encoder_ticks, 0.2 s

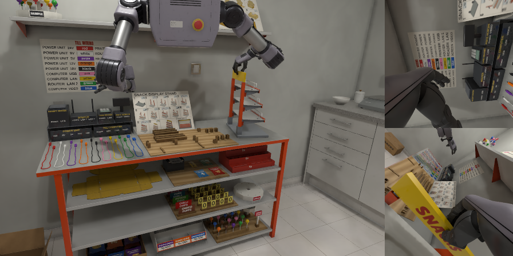R joints 20 52 96 89 -86 -85, 518 -433 421, 40 2 -92, 3 100 3, 7, tips 14 34 124, 21 56 125, 5 56 125, -12 43 56, -28 40 51. L joints -48 11 128 -70 -54 31, 235 435 354, 5 86 -51, -98 -6 -21, 96, tips 15 12 123, 26 -105 124, 5 -106 125, -16 -106 122, -40 -102 103. Torso joints 717. Base. Camera -1177 113 555, 95 -13 -29, -13 -99 2
2274,2638,3140,3065,1073,1085,7,14,34,124,21,56,125,5,56,125,-12,43,56,-28,40,51,1504,2174,3503,1255,1429,2402,96,15,12,123,26,-105,124,5,-106,125,-16,-106,122,-40,-102,103,717,0,0,2048

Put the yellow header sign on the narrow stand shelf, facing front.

2272,2635,3139,3062,1074,1082,0,17,52,118,20,45,121,5,49,121,-12,42,56,-27,40,51,1503,2175,3503,1254,1428,2404,96,15,12,123,26,-105,124,5,-106,125,-16,-106,122,-40,-102,103,717,0,0,2048
